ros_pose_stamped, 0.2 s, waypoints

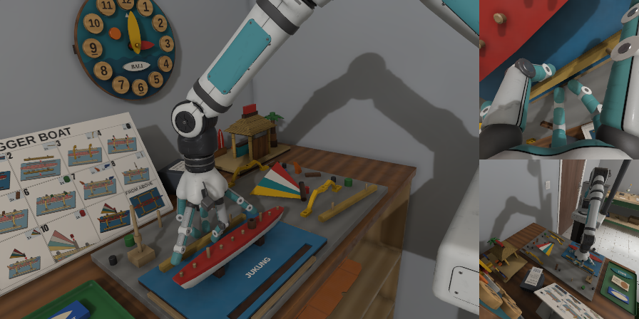R 583 208 52, 0 1 -100, 100 0 0, 29, tips 0 -22 147, 110 -35 132, 13 18 147, -13 18 147, -112 -37 130. Base. Camera 119 589 432, 64 -69 -35, -75 -66 -6
pose: {position: {x: 0.5830, y: 0.2085, z: 0.0523}, orientation: {x: -0.708, y: -0.706, z: -0.003, w: 0.002}}
gripper: {position: 0.0285}
thumb: {thumb_x: 0.0000, thumb_y: -0.0224, thumb_z: 0.1469}
index: {index_x: 0.1095, index_y: -0.0353, index_z: 0.1323}
middle: {middle_x: 0.0128, middle_y: 0.0181, middle_z: 0.1469}
ring: {ring_x: -0.0131, ring_y: 0.0179, ring_z: 0.1467}
little: {little_x: -0.1122, little_y: -0.0366, little_z: 0.1296}
base: {forward: 0.0000, left: 0.0000, turn_left: 0.000}

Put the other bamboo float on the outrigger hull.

pose: {position: {x: 0.5788, y: 0.2001, z: 0.0791}, orientation: {x: -0.708, y: -0.706, z: -0.003, w: 0.002}}
gripper: {position: 0.0290}
thumb: {thumb_x: 0.0000, thumb_y: -0.0227, thumb_z: 0.1469}
index: {index_x: 0.1131, index_y: -0.0364, index_z: 0.1287}
middle: {middle_x: 0.0132, middle_y: 0.0184, middle_z: 0.1463}
ring: {ring_x: -0.0134, ring_y: 0.0181, ring_z: 0.1467}
little: {little_x: -0.1124, little_y: -0.0366, little_z: 0.1294}
